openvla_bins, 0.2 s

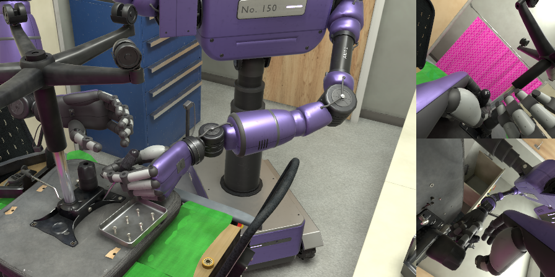R -282 10 1306, 54 45 -71, 84 -26 47, 54, tips 26 42 217, 37 122 219, 7 122 219, -22 123 213, -48 126 191. L -284 96 1314, -99 12 3, -3 -52 85, 0, tips 28 -77 213, 30 -97 216, 11 -78 113, -17 -74 100, -39 -72 91. Camera 1605, 2 -86 -52

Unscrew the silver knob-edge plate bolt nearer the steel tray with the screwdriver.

128 128 128 128 128 128 82 128 128 128 128 128 128 128 128 128 128 128 128 128 128 128 128 128 128 128 128 128 0 127 132 130 127 124 130 128 127 125 128 127 125 127 127 125
